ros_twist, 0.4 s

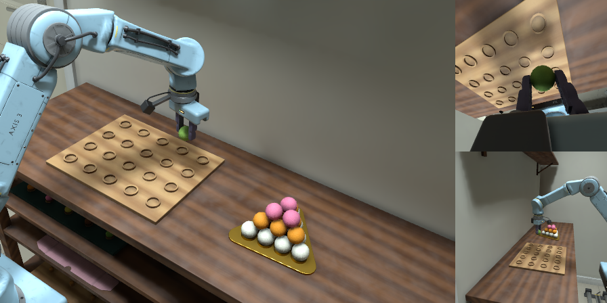R 617 -71 131, 1 0 -100, -23 -97 -1, 35. Base. Camera -147 -617 758, 71 38 -59, 52 -85 8

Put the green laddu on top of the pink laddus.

twist: {linear: {x: -0.052, y: -0.227, z: 0.028}, angular: {x: -0.01, y: 0.00, z: 0.14}}
gripper: {position: 0.032}
cmd_vel: {linear: {x: 0.000, y: 0.000}, angular: {z: 0.000}}
